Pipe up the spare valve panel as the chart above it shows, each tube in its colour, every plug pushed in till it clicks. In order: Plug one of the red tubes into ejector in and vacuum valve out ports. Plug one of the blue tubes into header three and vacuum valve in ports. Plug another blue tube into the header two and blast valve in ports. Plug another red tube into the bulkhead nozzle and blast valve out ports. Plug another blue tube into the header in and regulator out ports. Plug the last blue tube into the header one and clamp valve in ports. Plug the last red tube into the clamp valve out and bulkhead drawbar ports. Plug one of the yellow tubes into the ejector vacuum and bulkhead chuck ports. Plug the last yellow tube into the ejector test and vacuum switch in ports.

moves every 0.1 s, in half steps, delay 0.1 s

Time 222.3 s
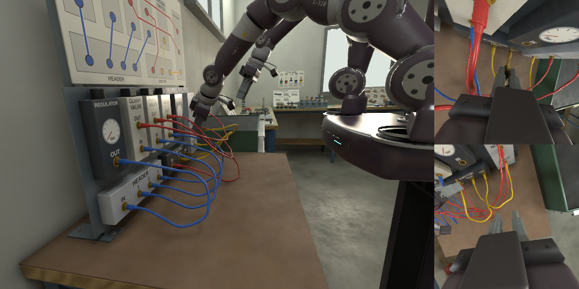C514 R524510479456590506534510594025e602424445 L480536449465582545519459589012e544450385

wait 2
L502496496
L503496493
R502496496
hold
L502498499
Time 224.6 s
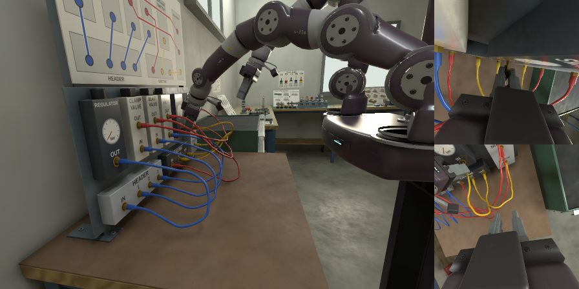C514 R524509479456590506534510594025e602424445 L470537462466583545520459589012e537464393

L472498503
L468500503
L462500505
L459500505
L462500505
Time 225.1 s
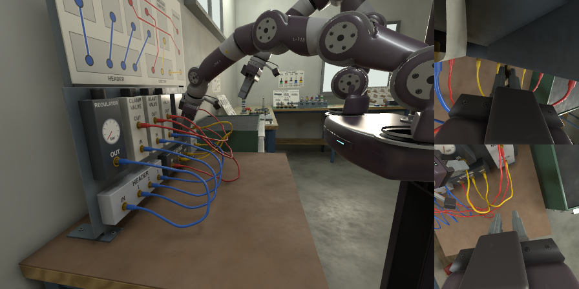C514 R525509479456590506534510594025e602425445 L468537463468584545519460589012e535469394

L470500502
L477500502
L487500499
L500500497
L506500495
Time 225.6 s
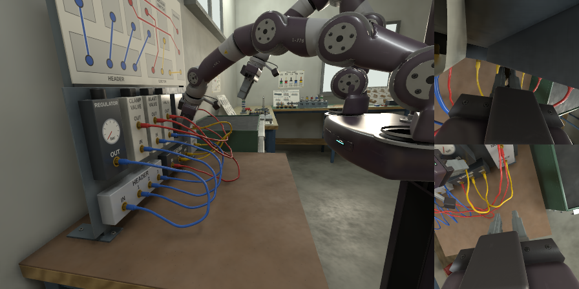C514 R524509479456590506533510594025e601425445 L468537463467583545520459589012e536466394

L506498495
L506498495
hold
hold
L503496498
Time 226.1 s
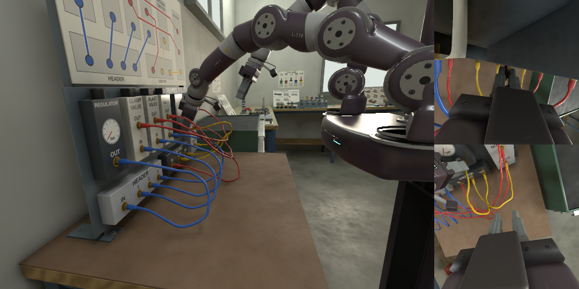C514 R523509479456590506534510594025e602424445 L468537463465582545519459589012e537464393

hold
L505496496
hold
L505496496500500500514
hold
